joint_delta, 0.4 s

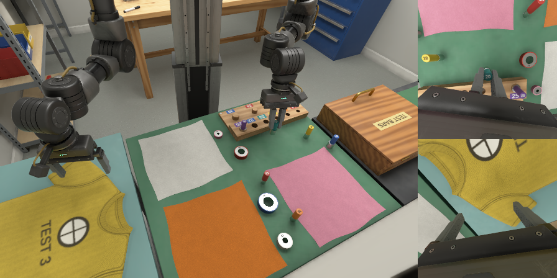R joints 2 0 18 100 -4 -102 -13, 409 -356 879, 0 0 -100, 0 -100 0, 110. L joints -18 19 -36 122 48 -82 -8, 291 229 879, 26 0 -96, 0 -100 -1, 16. Torso joints 945. Base. Camera 772 -69 1406, -64 10 -76, 12 99 2

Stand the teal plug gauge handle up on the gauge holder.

R501501498499500500502500 L500607354539553530613494 B500500500
